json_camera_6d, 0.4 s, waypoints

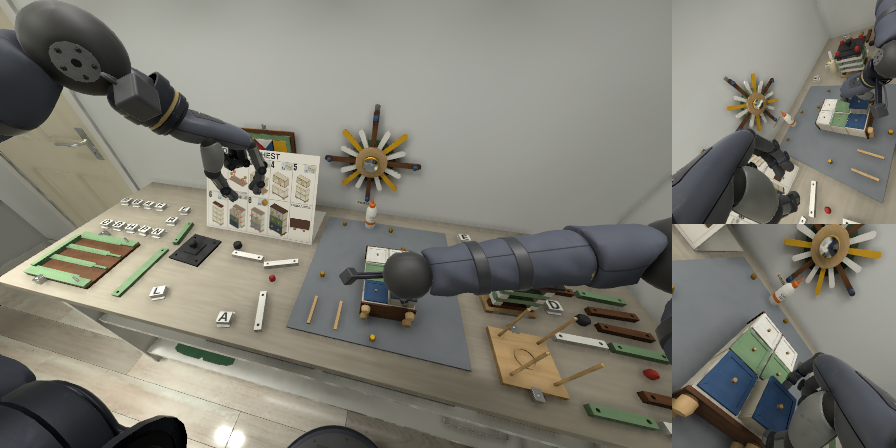R 164 152 541, 27 74 62, 16 -67 72, 36, tips 16 11 124, 15 79 125, 6 45 63, -10 43 56, -22 42 51. L -161 -60 392, 0 75 66, -74 44 -50, 23, tips 15 -27 124, 24 -66 126, 7 -66 125, -10 -40 66, -21 -40 59. Base. Head 13 42. Camera 580, 0 -75 -66
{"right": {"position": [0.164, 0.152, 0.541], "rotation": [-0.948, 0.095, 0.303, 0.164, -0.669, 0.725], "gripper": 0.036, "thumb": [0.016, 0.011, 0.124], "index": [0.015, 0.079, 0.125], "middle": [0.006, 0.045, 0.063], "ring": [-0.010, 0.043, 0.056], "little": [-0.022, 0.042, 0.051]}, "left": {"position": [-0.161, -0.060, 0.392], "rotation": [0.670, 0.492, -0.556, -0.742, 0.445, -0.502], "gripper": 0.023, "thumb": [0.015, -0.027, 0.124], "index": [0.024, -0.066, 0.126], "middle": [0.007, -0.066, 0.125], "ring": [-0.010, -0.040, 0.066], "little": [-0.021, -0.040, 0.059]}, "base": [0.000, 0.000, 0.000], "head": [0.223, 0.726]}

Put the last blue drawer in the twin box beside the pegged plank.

{"right": {"position": [0.164, 0.161, 0.548], "rotation": [-0.948, 0.095, 0.303, 0.164, -0.670, 0.724], "gripper": 0.021, "thumb": [0.017, 0.026, 0.123], "index": [0.016, 0.065, 0.123], "middle": [0.007, 0.045, 0.063], "ring": [-0.011, 0.042, 0.056], "little": [-0.022, 0.042, 0.051]}, "left": {"position": [-0.161, -0.060, 0.392], "rotation": [0.670, 0.492, -0.556, -0.742, 0.444, -0.502], "gripper": 0.023, "thumb": [0.015, -0.027, 0.124], "index": [0.024, -0.066, 0.126], "middle": [0.007, -0.066, 0.125], "ring": [-0.010, -0.040, 0.066], "little": [-0.021, -0.040, 0.059]}, "base": [0.000, 0.000, 0.000], "head": [0.223, 0.726]}
